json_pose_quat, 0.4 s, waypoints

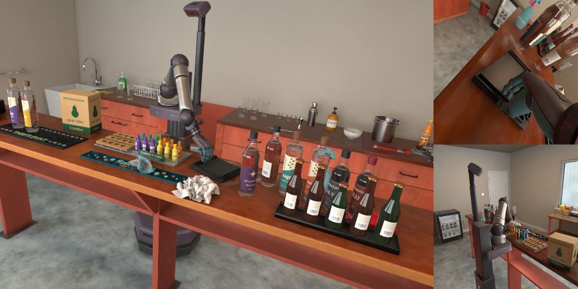R 469 466 27, 0 0 -100, 11 99 0, 13, tips 19 33 124, 21 62 126, 4 60 124, -12 56 121, -27 58 109. Base. Camera 1835 1021 674, -88 -32 -35, -37 92 9
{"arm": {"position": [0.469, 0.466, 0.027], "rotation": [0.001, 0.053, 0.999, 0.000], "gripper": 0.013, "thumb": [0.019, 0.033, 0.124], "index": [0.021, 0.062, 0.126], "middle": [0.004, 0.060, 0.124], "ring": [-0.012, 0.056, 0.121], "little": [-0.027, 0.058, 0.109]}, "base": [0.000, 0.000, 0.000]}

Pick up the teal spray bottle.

{"arm": {"position": [0.464, 0.468, 0.027], "rotation": [-0.002, 0.047, 0.999, -0.001], "gripper": 0.033, "thumb": [0.018, 0.018, 0.124], "index": [0.021, 0.076, 0.125], "middle": [0.004, 0.074, 0.124], "ring": [-0.012, 0.073, 0.121], "little": [-0.027, 0.074, 0.109]}, "base": [0.000, 0.000, 0.001]}
